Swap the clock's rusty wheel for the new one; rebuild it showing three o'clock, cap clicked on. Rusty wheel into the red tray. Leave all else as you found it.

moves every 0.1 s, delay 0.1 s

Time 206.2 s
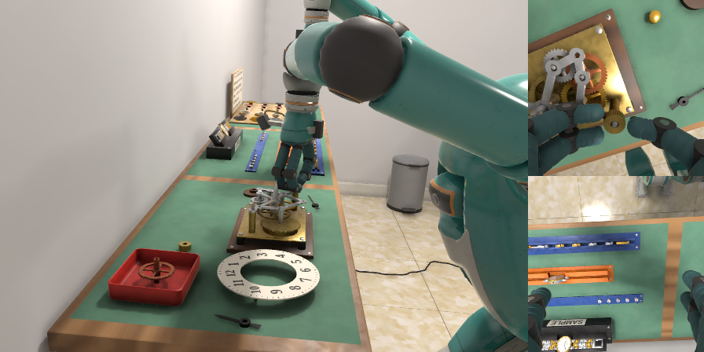C517 R531533558500600500493500400126t500425646i512574647m488574647e589503597 L519569466500600500539500592020t500519630i512482631m488482631e527506392

L499500500500445500500
L499500500500445499500e504489504
L499500500499445499500
L500500500499445500500
L500500500500448500500e505489502
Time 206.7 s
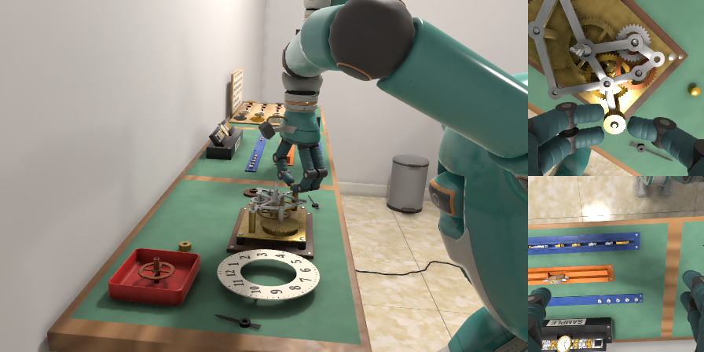C517 R531533558499600500493500400126t500425646i512574647m488574647e589503597 L518569466500600500439500579020t500519630i512482631m488482631e530499393

L499500499500459500500
L500500499500473500500
L500500500500487500500
hold
hold
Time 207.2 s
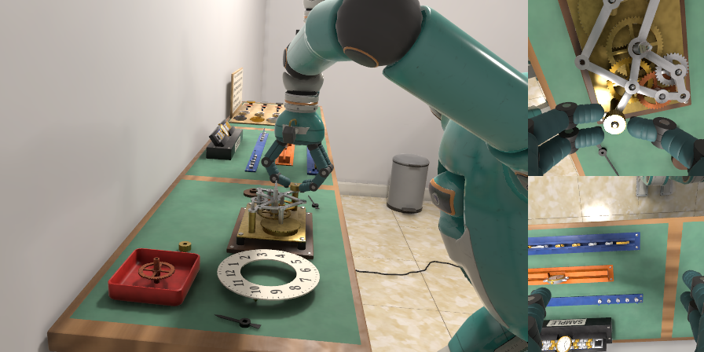C517 R531533558500600500493500400126t500425646i512574647m488574647e589503597 L518569466500600500407500536020t500519630i512482631m488482631e531496394

L500500500500500500500
hold
Lt500496500i500505500m500504500
L500500500500501500500t500495500i500506500m500505500
L500500500500502500500t500495500m500505500
L500500500500505500500t500501500i500506500m500505500
L501500500500509500500t500500499i500502499m500501499
L500501500500517500500t500498497i500503497m500502498
